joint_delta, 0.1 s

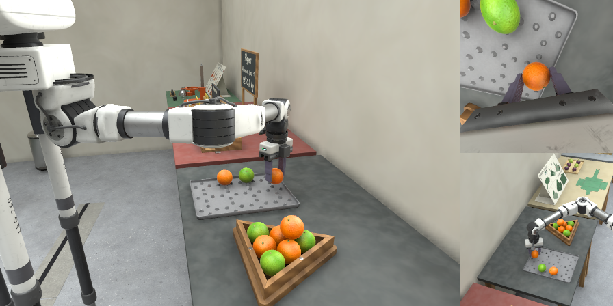R joints 29 93 -98 87 -87 83 -66, 794 136 861, 0 0 -100, 83 55 0, 52. Torso joints 633. Base. Camera 516 -804 1325, 13 92 -37, 99 -14 -2

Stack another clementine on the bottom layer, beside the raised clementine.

R515530539510527540496498
